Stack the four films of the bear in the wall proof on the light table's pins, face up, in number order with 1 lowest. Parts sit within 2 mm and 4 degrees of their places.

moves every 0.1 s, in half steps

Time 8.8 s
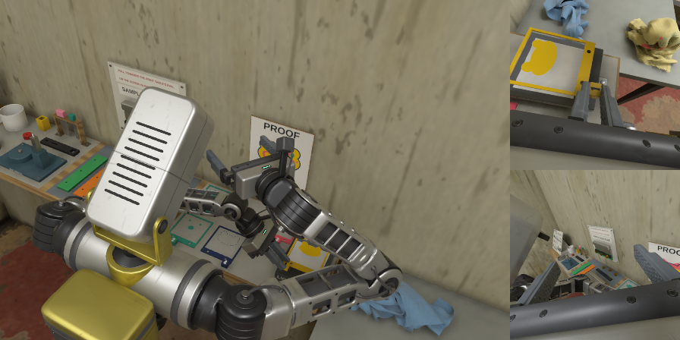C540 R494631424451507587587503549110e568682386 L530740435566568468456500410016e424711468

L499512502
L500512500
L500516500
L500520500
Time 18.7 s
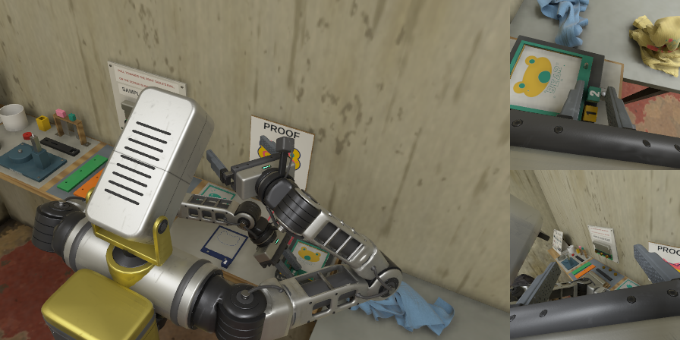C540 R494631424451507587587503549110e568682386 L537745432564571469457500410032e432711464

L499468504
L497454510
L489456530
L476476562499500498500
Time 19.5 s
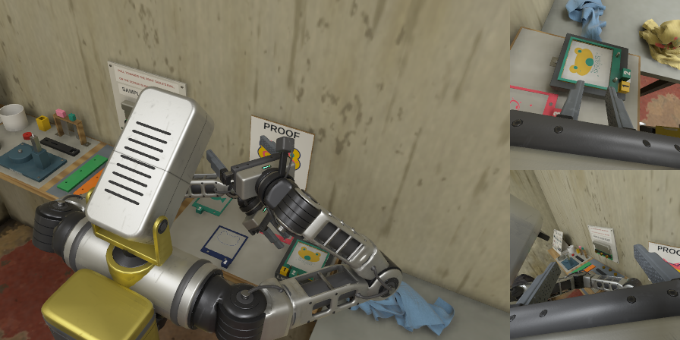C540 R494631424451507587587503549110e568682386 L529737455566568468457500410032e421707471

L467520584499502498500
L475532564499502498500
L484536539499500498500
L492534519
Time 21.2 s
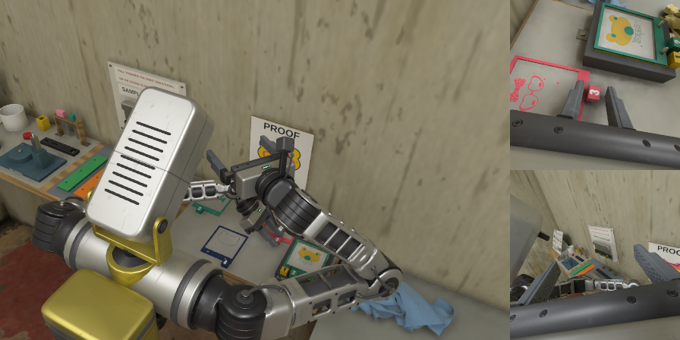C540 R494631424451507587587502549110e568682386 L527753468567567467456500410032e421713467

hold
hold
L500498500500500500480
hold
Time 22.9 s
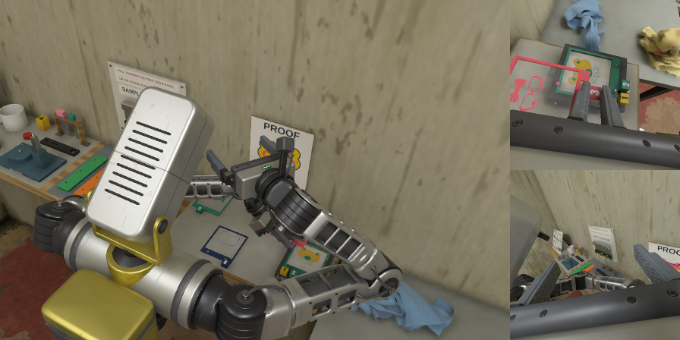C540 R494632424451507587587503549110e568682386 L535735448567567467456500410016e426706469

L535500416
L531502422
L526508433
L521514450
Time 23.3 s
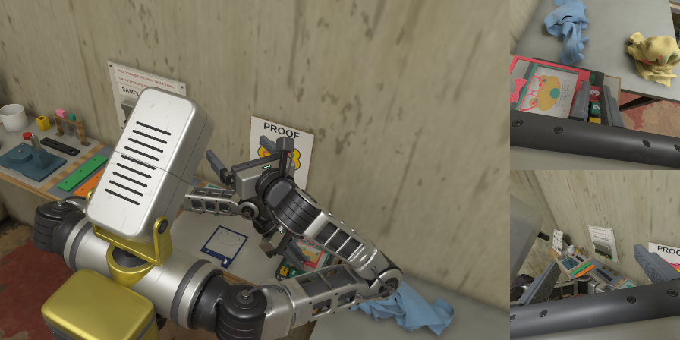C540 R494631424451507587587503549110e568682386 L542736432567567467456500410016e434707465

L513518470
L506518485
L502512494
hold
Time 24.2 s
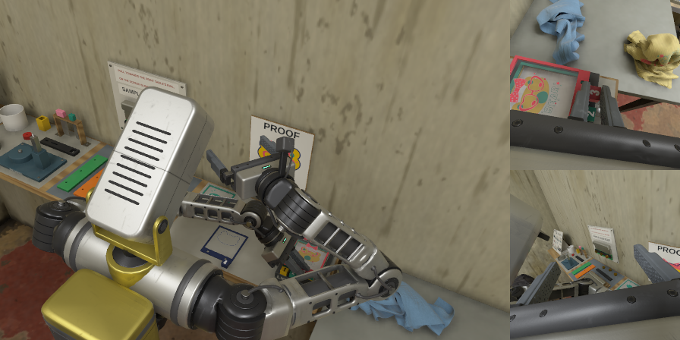C540 R494631424451507587587503549110e568682386 L543741429567567467456500410016e436709463

L500516500
L500518500
L500518500
L500510500
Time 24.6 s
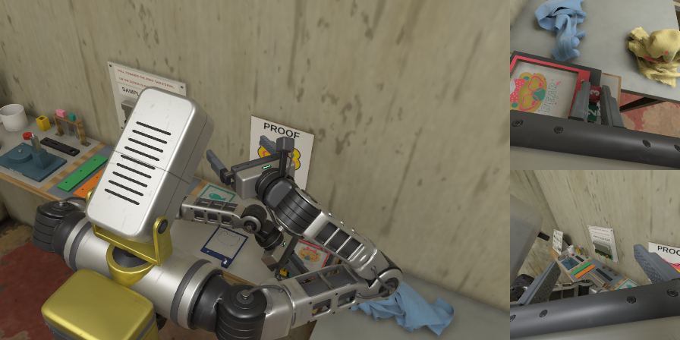C540 R494631424451507587587503549110e568682386 L543744429567567467456500410016e436711462

hold
L500500500502500501500
hold
hold
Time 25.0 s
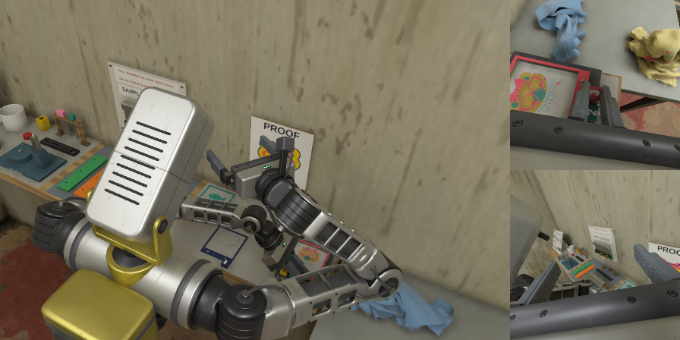C540 R494631424451507587587503549110e568682386 L543744429567567468456500410016e436711462

L500500500500500500516
hold
hold
hold
hold
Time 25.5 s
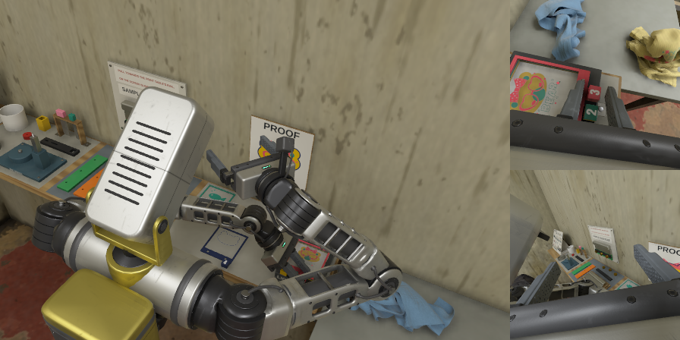C540 R494631424451507587587503549110e568682386 L543744429567567467456500410032e436711462

L500488500
L498476501
L484468506
L466468511
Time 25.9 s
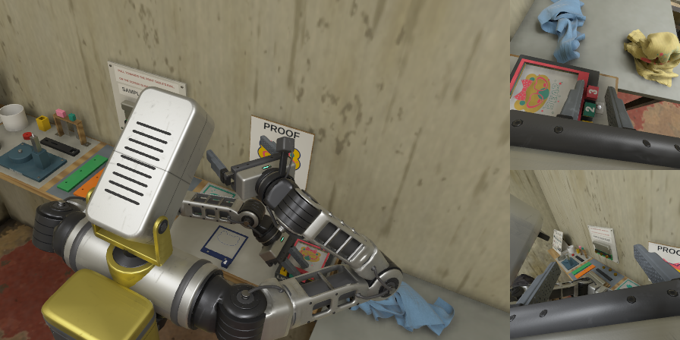C540 R494631424451507587587503549110e568682386 L541739430567567468456500410032e435709464

L439478518
L416492525501500502500
L402502530501500504500
L397508531501500504500
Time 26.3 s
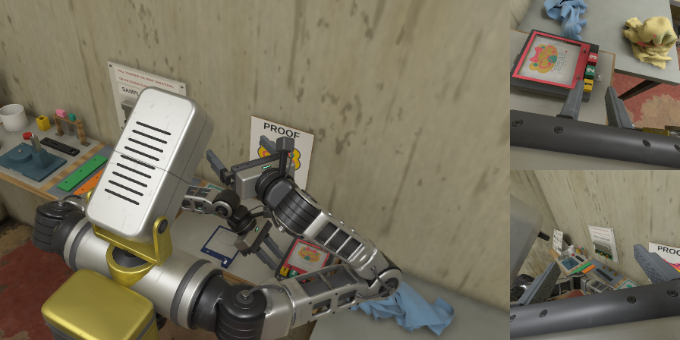C540 R494631424451507587587503549110e568682386 L522737436566568469457500410032e419709471

L397512531502500507500
L398512529
L398512529501502504500
L400514527503502505500
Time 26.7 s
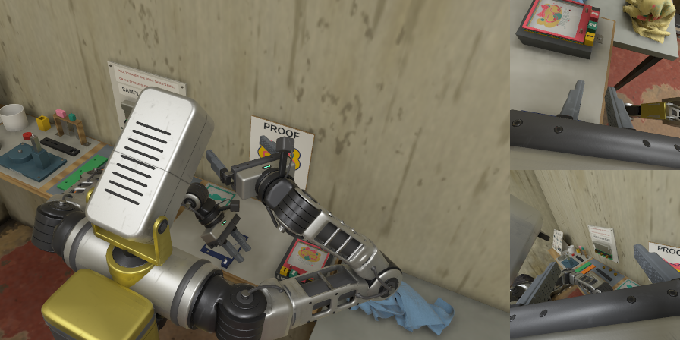C540 R494631424451507587587503549110e568682386 L502739442564571470457500410032e397708473

L416518523503500505500
L436522521501500504500
L459526513
L477526506
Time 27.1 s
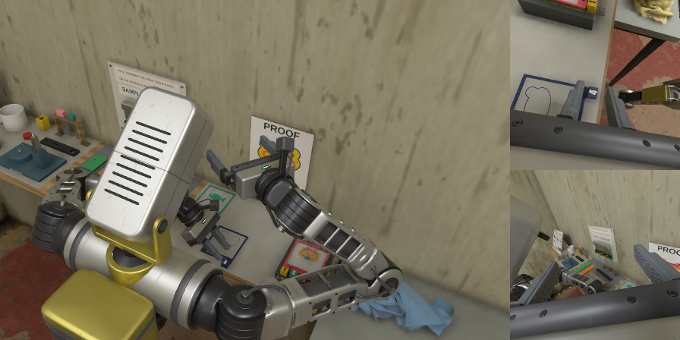C540 R494631424451507587587503549110e568682386 L487745446562573470457500410032e382707471

L491516502499500502500
L498506501
hold
hold
L509506496
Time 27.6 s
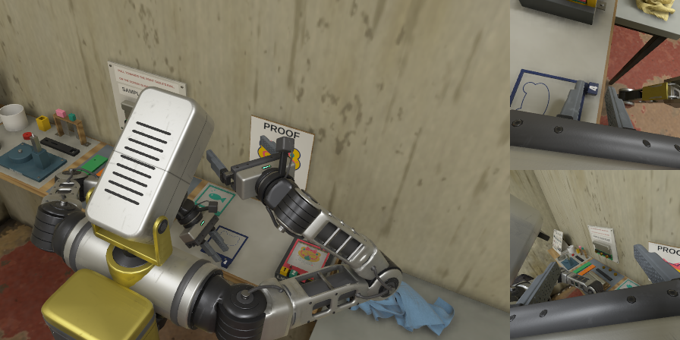C540 R494631424451507587587503549110e568682386 L486746447561573470457500410032e380707471

L519516491
L519526491
L512528493e515508500
L505526497
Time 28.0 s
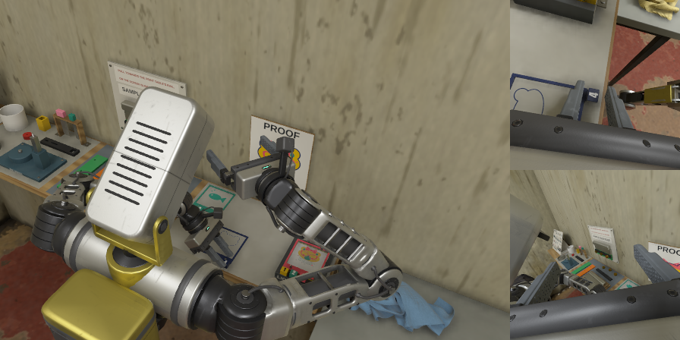C540 R494632424451507587587503549110e568682386 L489750445561573470457500410032e384710471

L502518501
L500510500
hold
hold
hold
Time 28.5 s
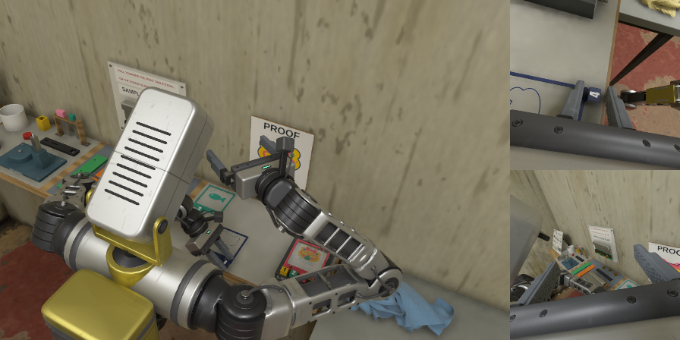C540 R494631424451507587587502549110e568682386 L490753445561573470457500410032e384710470

L500500500500500500480
hold
hold
L500500500500500500494
L500492500
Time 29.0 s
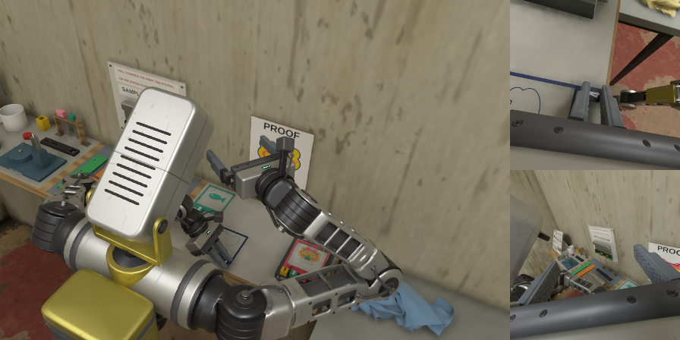C540 R494631424451507587587503549110e568682386 L490753445561573470457500410016e384710470

L500480500500500500494
L504464499
L511450497
L529442492
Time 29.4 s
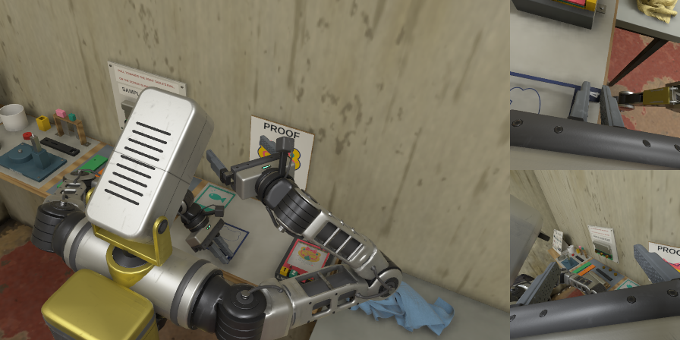C540 R494631424451507587587503549110e568682386 L490748445561573470457500410016e386708472

L554442485
L576454476
L589472472
L596486472
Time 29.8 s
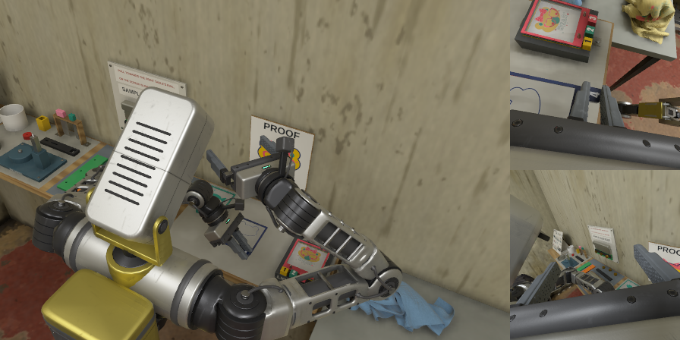C540 R494631424451507587587503549110e568681386 L504737440561573470456500410016e403706474

L596494470
L596500470
L596502472
L595500474
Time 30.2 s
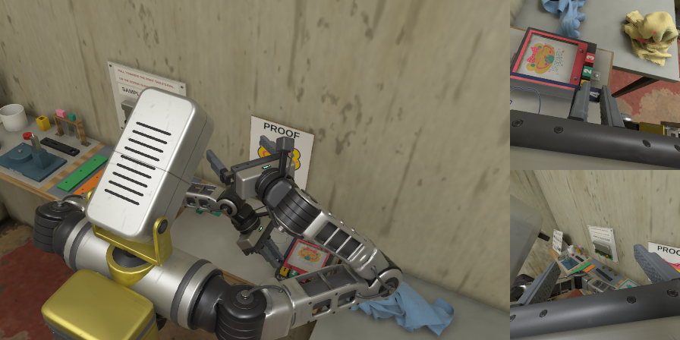C540 R494631424451507587587503549110e568681386 L528736433561573470456499410016e426706470

L591500472
L582502476
L568506480
L548512487
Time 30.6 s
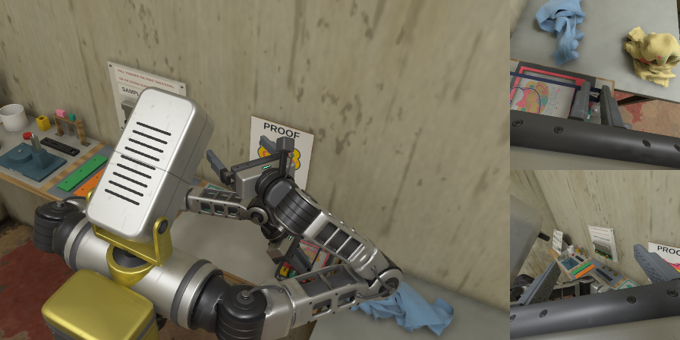C540 R494631424451507587587502549110e568681386 L546736427561573470456499410016e443704461

L527516493
L513514498
hold
hold
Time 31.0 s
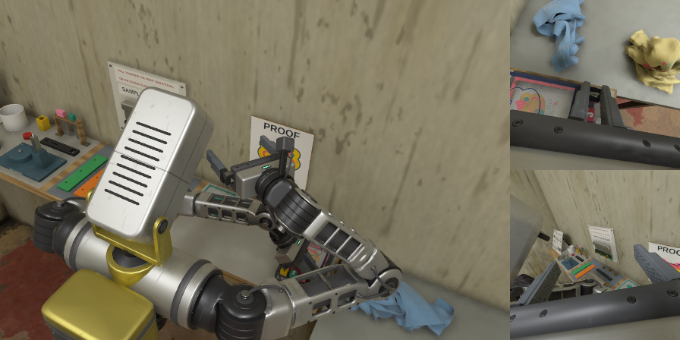C540 R494631424451507587587502549110e568682386 L550739425561573470457500410016e446705458

hold
L499506502
L500512500
L500516500
L500518500
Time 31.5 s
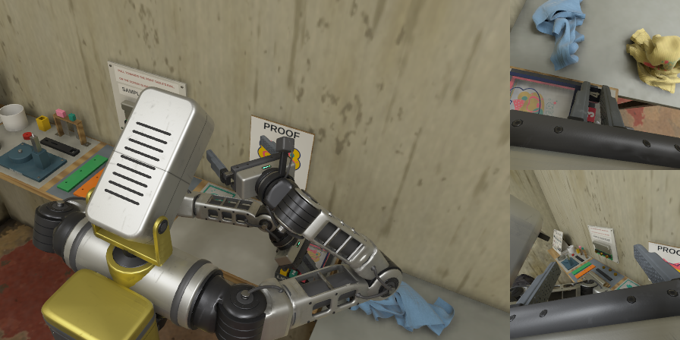C540 R494631424451507587587503549110e568682386 L550741426561573470457500410016e446706458

L500518500
L500514500
hold
hold
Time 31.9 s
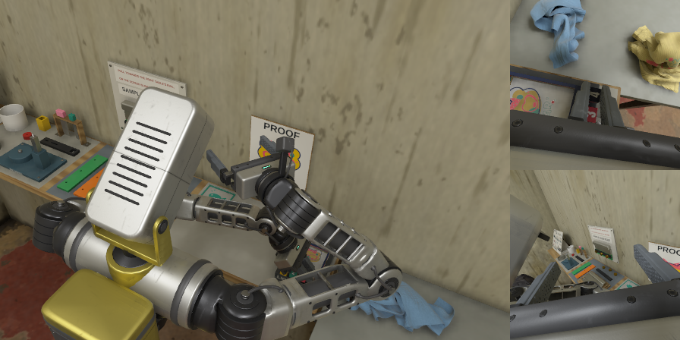C540 R494631424451507587587503549110e568682386 L550744426562573470457500410016e445707457

hold
L500500500500500500516
hold
hold
hold
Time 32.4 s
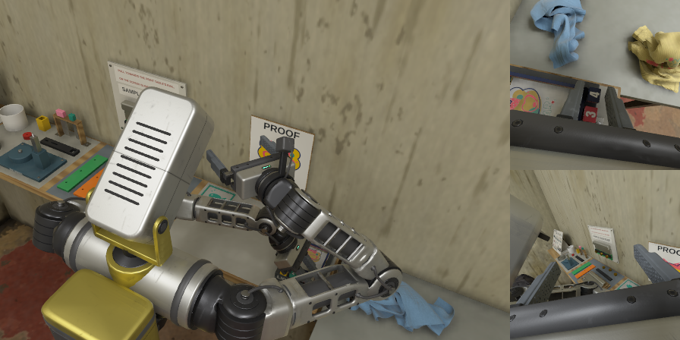C540 R494631424451507587587502549110e568682386 L550744426562573470457500410032e445707457

L500496500
L500486500
L500472500
L498460501
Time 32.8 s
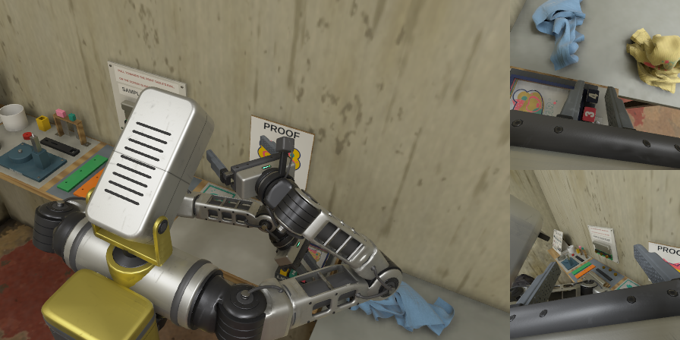C540 R494631424451507587587503549110e568682386 L550739426562573470457500410032e446705458

L493446502
L488432507
L481424509
L476420512
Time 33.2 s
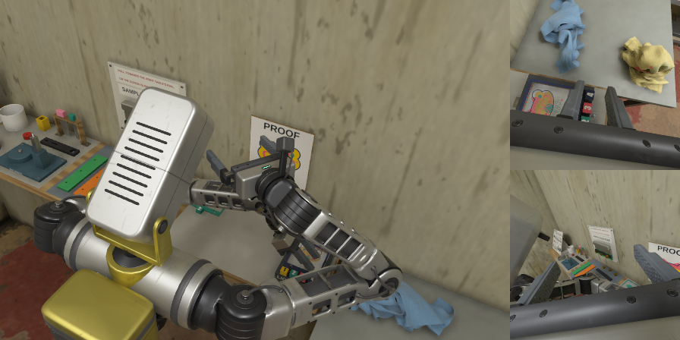C540 R494631424451507587587503549110e568682386 L546724427562573470457500410032e445699462

L473424513
L476434512
L481446509
L486458506
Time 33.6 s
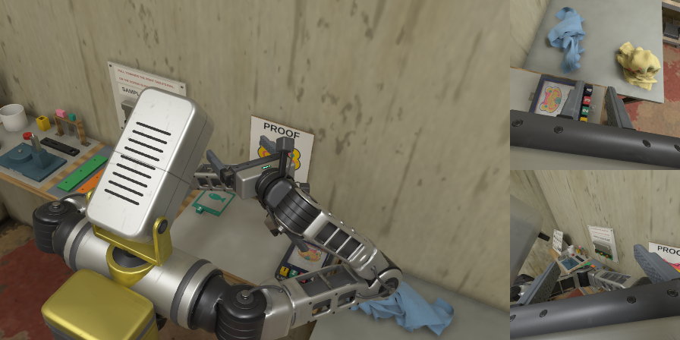C540 R494631424451507587587503549110e568682386 L541710430562573470457500410032e442692467

L491474504
L498488501
L500498500
hold
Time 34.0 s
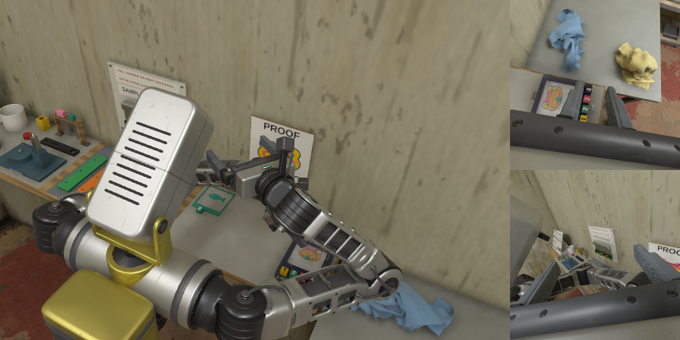C540 R494631424451507587587503549110e568682386 L540708430562573470457500410032e441690467

hold
hold
hold
hold
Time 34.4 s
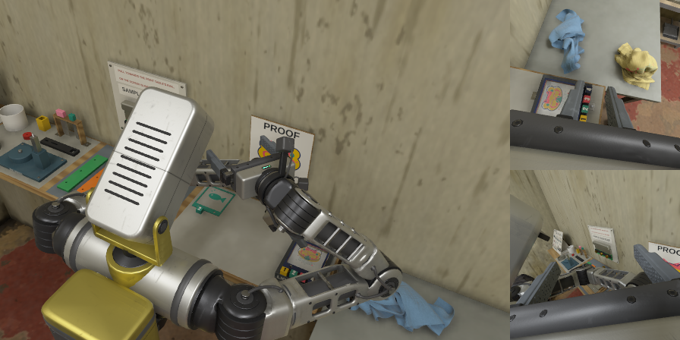C540 R494631424451507587587503549110e568682386 L540708430562573470457500410032e441690467

hold
hold
hold
hold
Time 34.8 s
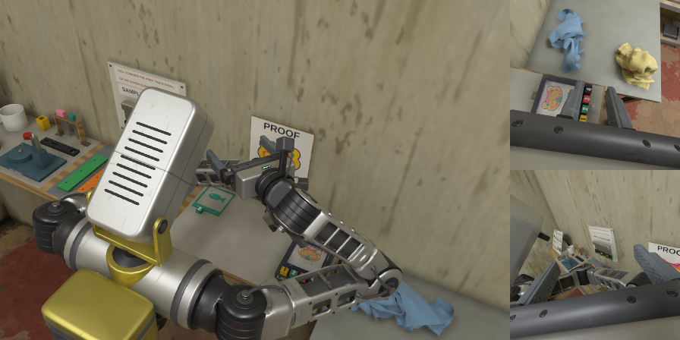C540 R494631424451507587587502549110e568682386 L540708430562573470457500410032e441690467

done
